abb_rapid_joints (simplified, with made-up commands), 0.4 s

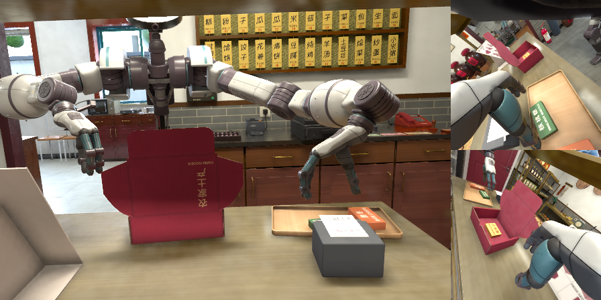R joints 86 66 -71 121 58 -51 31, 672 -207 178, 13 7 -99, 86 50 15, 66, tips 21 15 153, 30 101 155, 6 101 155. L joints 87 35 -44 39 91 -94 -100, 870 417 111, 13 -2 -99, 10 100 -1, 113, tips 21 9 153, 30 -125 155, 6 -125 155. Torso joints 498. Base. Camera 1620 1 386, -96 18 -19, 19 98 -4
T_ROB_R: MoveAbsJ [86.2,65.7,-71.5,121.0,58.2,-50.8,30.9], v10, fine, tool0;
T_ROB_R: g_MoveTo 65.8;
T_ROB_R: Set_thumb [21.0,14.9,153.4];
T_ROB_R: Set_index [29.9,101.1,154.5];
T_ROB_R: Set_middle [5.8,101.2,154.7];
T_ROB_L: MoveAbsJ [87.5,35.2,-43.7,39.4,91.4,-93.7,-100.4], v10, fine, tool0;
T_ROB_L: g_MoveTo 113.1;
T_ROB_L: Set_thumb [21.3,8.5,153.3];
T_ROB_L: Set_index [30.1,-125.0,154.9];
T_ROB_L: Set_middle [5.6,-125.0,154.7];
Set_torso [498.2];
Set_base [0.0,0.0,0.0];

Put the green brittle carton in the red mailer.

T_ROB_R: MoveAbsJ [86.2,65.7,-71.4,121.1,58.2,-50.8,30.9], v10, fine, tool0;
T_ROB_R: g_MoveTo 66.2;
T_ROB_R: Set_thumb [21.2,15.2,153.6];
T_ROB_R: Set_index [29.9,101.3,154.6];
T_ROB_R: Set_middle [5.8,101.2,154.8];
T_ROB_L: MoveAbsJ [86.3,32.6,-43.5,32.0,89.7,-91.0,-105.8], v150, fine, tool0;
T_ROB_L: g_MoveTo 108.4;
T_ROB_L: Set_thumb [21.3,5.4,153.8];
T_ROB_L: Set_index [30.1,-122.5,155.4];
T_ROB_L: Set_middle [5.7,-123.3,154.7];
Set_base [-0.1,0.0,0.0];
